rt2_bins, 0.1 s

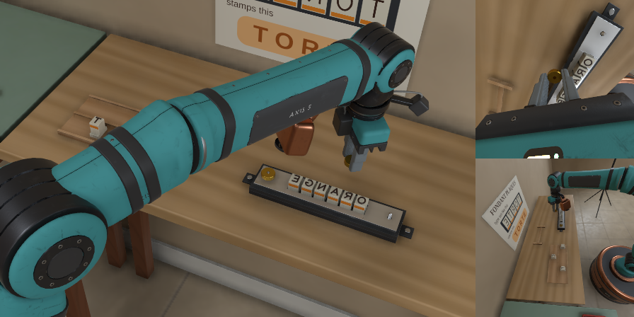R 716 -391 84, 5 4 -100, -86 -51 -6, 25. Camera -122 -441 897, 67 21 -71, 32 -95 2

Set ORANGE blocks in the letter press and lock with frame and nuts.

0 118 114 127 127 130 135 211
